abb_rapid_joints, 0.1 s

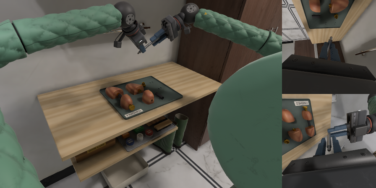R joints 110 56 -90 99 -39 63 -160, 778 -192 336, 7 82 -57, -37 55 75, 22. L joints 111 27 -88 101 96 -58 -9, 780 -134 305, 36 -56 -75, 93 15 33, 11. Torso joints 462. Base. Camera 58 206 546, 77 -37 -52, -41 -91 4
T_ROB_R: MoveAbsJ [110.3,55.9,-90.1,98.5,-39.2,62.7,-159.8], vmax, fine, tool0;
T_ROB_R: g_MoveTo 21.8;
T_ROB_L: MoveAbsJ [110.5,26.8,-87.7,100.7,95.8,-58.3,-8.6], vmax, fine, tool0;
T_ROB_L: g_MoveTo 11.0;
Set_torso [462.4];
Set_base [0.0,0.0,0.0];

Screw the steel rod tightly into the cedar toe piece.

T_ROB_R: g_MoveTo 0.0;
T_ROB_L: g_MoveTo 6.6;
Set_base [0.0,0.1,0.0];
